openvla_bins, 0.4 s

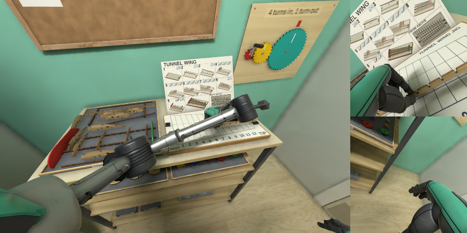R 501 415 362, 4 78 63, 26 -62 74, 96, tips 15 -12 123, 21 106 124, 4 106 125, -13 107 122, -28 104 102. L 182 39 537, 2 70 72, 25 69 -68, 0, tips 15 -40 125, 16 -54 126, 6 -45 64, -10 -42 57, -22 -41 52. Base. Head 15 30. Camera 1281, -4 -78 -63

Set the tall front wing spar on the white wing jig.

128 128 128 128 128 128 255 128 128 128 128 128 128 128 128 128 128 128 128 128 128 128 128 133 132 128 128 128 0 128 128 128 128 128 128 128 128 128 128 128 128 128 128 128 128 128 128 128 128
